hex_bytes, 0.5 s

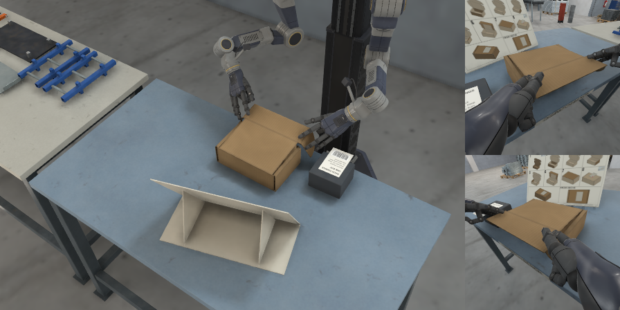R -3 1348 1512, 65 75 -14, -27 5 -96, 0, tips 56 103 74, 27 144 96, 6 36 72, -18 146 96, -39 121 88. L 217 1350 1351, -36 79 50, 78 -3 62, 0, tips 57 -103 74, 27 -144 97, 6 -36 73, -18 -145 97, -40 -123 86. Base. Camera 2284, -5 74 67, 100 7 0

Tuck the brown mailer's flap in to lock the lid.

9337A480287EAFAB42FFE8008008008008008008008008008008008008008008008F386F7A7686B39531FFF800800800800800800800800800800800800800800800800800800
